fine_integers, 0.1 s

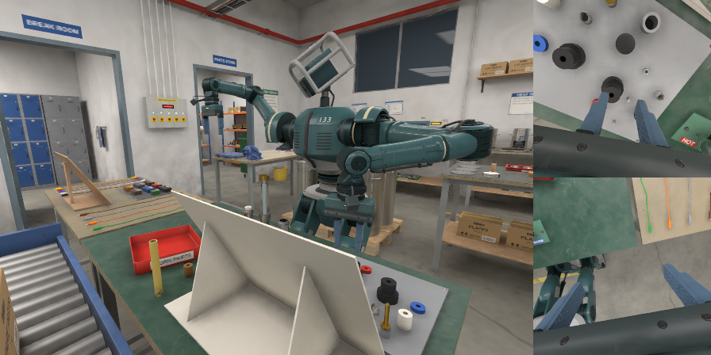R 285 -437 363, 0 0 -100, 0 -100 0, 110. L 425 322 99, 0 -1 -100, 26 -97 1, 38. Base. Camera 984 591 395, -70 -68 -20, -70 72 -2
28528,-43675,36266,-31412,-5,-8,11000,42484,32167,9880,31033,4091,-19,3781,0,0,0

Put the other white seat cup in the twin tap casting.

28533,-43683,36274,-31415,-5,-4,11000,44815,37402,9039,30998,4460,37,3781,-5,16,1
